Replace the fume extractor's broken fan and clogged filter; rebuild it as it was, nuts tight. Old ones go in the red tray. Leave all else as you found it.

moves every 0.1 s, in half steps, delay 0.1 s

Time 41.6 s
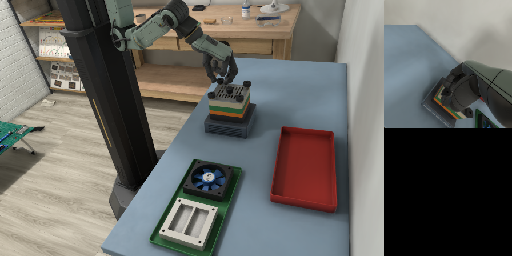C536 R512616476500600500595500468024t519535648i531579649m507579649r486552567e425589536

R500500500500560500500t500498501i500501501m501501501r500499506
R500500500499558498500r500499506
R501500502497558499500t500499500r500499506
R501500502498560501500r500498505
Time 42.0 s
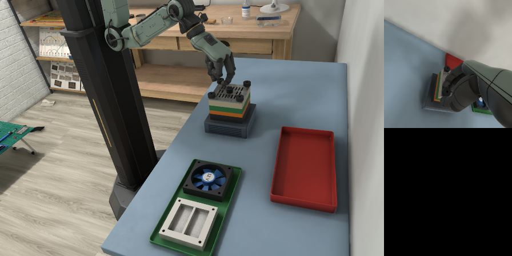C536 R512616476500600501571500430028t519533649i531580650m508580650r487550576e419589538

R500500500498560501500
R500500500500564500500t500504500i500496500m500496500
R503500501501570502500i500494500m500495500
R503500501501566502500t500504500i500494500m500494500
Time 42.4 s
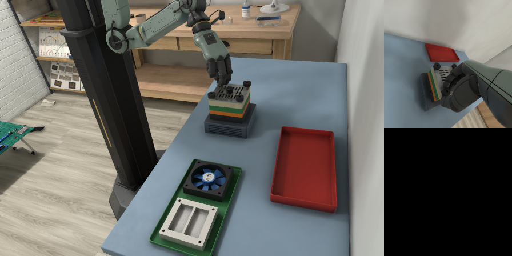C536 R512616477501600500530500405024t519535648i531578650m508578650r487548580e421589533

R502500499499554503500t500504500i499499500
R500500500499530503500t501505499i499496499m500497499r500500499
R498500501501492502500t502515495i498492497m499493496r500500497
R498500501501460502500t503518494i499490496m499491495r500500496
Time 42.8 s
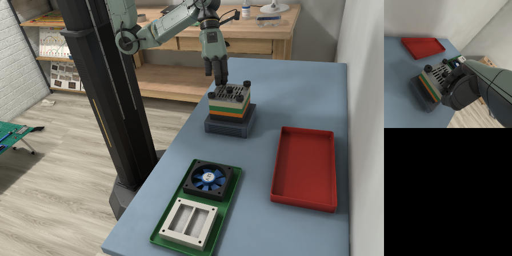C536 R512616477500600500500500400018t519537648i531575650m508575650r487548579e431590529

R498500501500438500500t502512496i499492497m499494497r500500496
R498498501500430500500t501514495i499490497m500494497r500500497
R500498500500432500500t501520493i498488496m500491496r500500497
R500498500501436497500t501522492i497486496m500490496r500501497
